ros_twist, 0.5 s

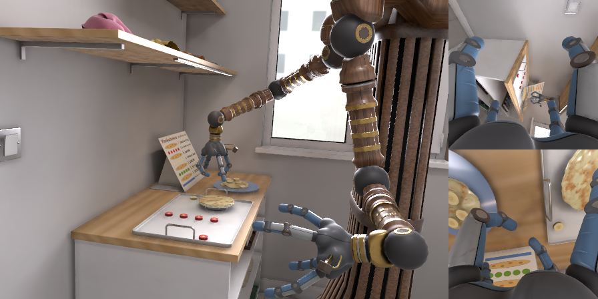R 608 -302 99, -1 0 -100, 85 53 -1, 41, tips 0 -30 163, 146 0 157, 0 30 163, -146 0 157. L 239 560 143, 92 -31 -25, 39 62 68, 195, tips 0 110 179, 110 0 179, 0 -110 179, -110 0 179. Base. Camera 213 1417 512, 20 -97 -16, -98 -21 5

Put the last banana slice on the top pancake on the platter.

right_twist: {linear: {x: 0.115, y: 0.182, z: -0.044}, angular: {x: 0.00, y: -0.01, z: -0.57}}
right_gripper: {position: 0.041}
right_thumb: {thumb_x: 0.000, thumb_y: 0.000, thumb_z: 0.000}
right_index: {index_x: 0.000, index_y: 0.000, index_z: 0.000}
right_middle: {middle_x: 0.000, middle_y: 0.000, middle_z: 0.000}
right_ring: {ring_x: 0.000, ring_y: 0.000, ring_z: 0.000}
left_twist: {linear: {x: 0.000, y: 0.001, z: -0.001}, angular: {x: 0.00, y: 0.00, z: 0.00}}
left_gripper: {position: 0.195}
left_thumb: {thumb_x: 0.000, thumb_y: 0.000, thumb_z: 0.000}
left_index: {index_x: 0.000, index_y: 0.000, index_z: 0.000}
left_middle: {middle_x: 0.000, middle_y: 0.000, middle_z: 0.000}
left_ring: {ring_x: 0.000, ring_y: 0.000, ring_z: 0.000}
cmd_vel: {linear: {x: 0.000, y: 0.000}, angular: {z: 0.000}}
